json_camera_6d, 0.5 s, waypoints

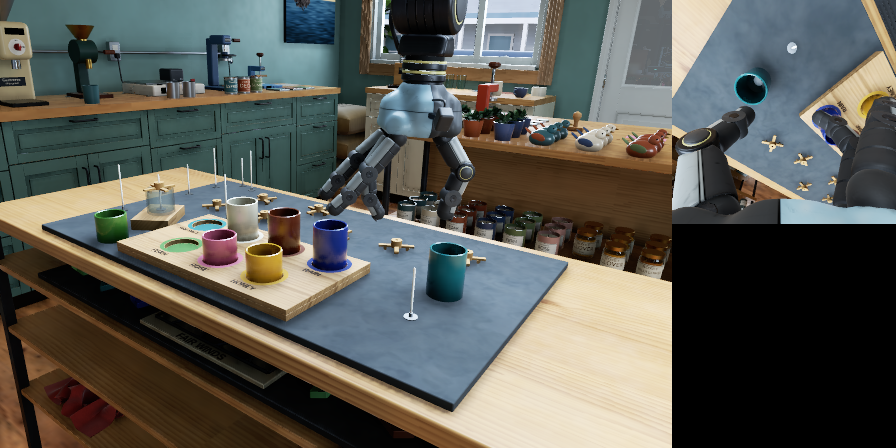R 112 -27 757, -4 95 31, -99 0 -12, 79, tips 0 -52 176, 30 118 163, 0 50 178, -30 124 157. Camera 365, 3 -95 -32
{"arm": {"position": [0.112, -0.027, 0.757], "rotation": [0.115, 0.317, -0.942, -0.993, -0.001, -0.122], "gripper": 0.079, "thumb": [0.000, -0.052, 0.176], "index": [0.030, 0.118, 0.163], "middle": [0.000, 0.050, 0.178], "ring": [-0.030, 0.124, 0.157]}}

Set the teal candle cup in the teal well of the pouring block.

{"arm": {"position": [0.167, 0.002, 0.755], "rotation": [0.154, 0.316, -0.936, -0.987, 0.016, -0.157], "gripper": 0.080, "thumb": [0.000, -0.052, 0.176], "index": [0.030, 0.124, 0.157], "middle": [0.000, 0.050, 0.178], "ring": [-0.030, 0.124, 0.157]}}
